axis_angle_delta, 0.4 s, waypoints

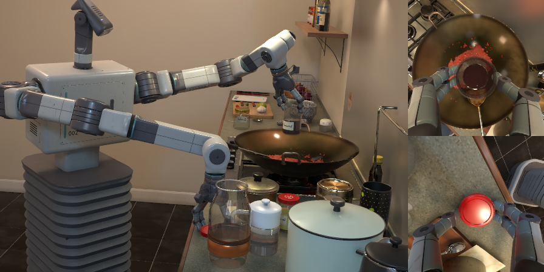R 660 97 11, -1 0 -100, -97 -26 1, 55, tips 0 -35 145, 12 38 146, -12 36 146. L 506 591 297, 4 49 -87, 100 -9 0, 57, tips 0 37 145, 12 -36 146, -12 -37 147. Camera 1790 -896 701, -74 62 -26, 63 77 4

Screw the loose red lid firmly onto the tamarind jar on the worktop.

right position: 0.0 0.0 -0.1; rotation: 0.51 -0.84 0.17 0.2; gripper: 4.0; thumb: 0.0 2.4 -0.6; index: 0.0 -2.2 -0.4; middle: 0.0 -1.9 -0.4
left position: 0.0 0.0 0.0; rotation: 1.00 -0.07 0.01 0.4; gripper: 4.3; thumb: 0.0 -2.5 -0.7; index: 0.0 2.0 -0.4; middle: 0.0 2.1 -0.4
